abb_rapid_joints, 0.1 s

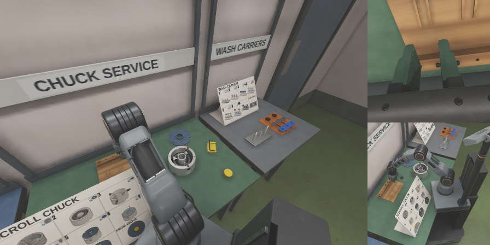R joints 21 42 94 -1 45 7, 521 -176 98, -1 -1 -100, 46 89 -1, 26. Torso joints 578. Base. Head -59 41. Camera -17 94 765, 39 -65 -65, -86 -51 0
MoveAbsJ [20.6,41.7,94.3,-0.9,44.6,7.4], vmax, fine, tool0;
g_MoveTo 26.3;
Set_torso [578.5];
Set_base [0.0,0.0,0.0];
Set_head [-59.3,40.8];

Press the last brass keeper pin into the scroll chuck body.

MoveAbsJ [14.4,47.9,84.5,-0.8,47.9,13.8], vmax, fine, tool0;
